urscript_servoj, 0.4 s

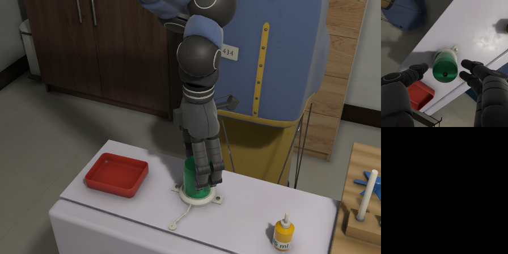R joints 135 14 -116 104 -67 39 138, 686 44 1005, -1 0 -100, 77 64 -1, 75, tips 0 -50 177, 15 48 178, -15 48 178. Torso joints 469. Camera 1391 300 1671, -75 -29 -60, -36 93 0
servoj([2.3562, 0.2385, -2.0204, 1.8078, -1.1631, 0.6863, 2.4059])
rq_move(129)
set_thumb([0.000, -0.050, 0.177])
set_index([0.015, 0.048, 0.178])
set_middle([-0.015, 0.048, 0.178])
set_torso([0.469])

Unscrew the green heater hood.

servoj([2.3329, 0.2439, -2.0188, 1.8225, -1.1540, 0.6572, 2.4189])
rq_move(127)
set_index([0.015, 0.049, 0.178])
set_middle([-0.015, 0.049, 0.178])
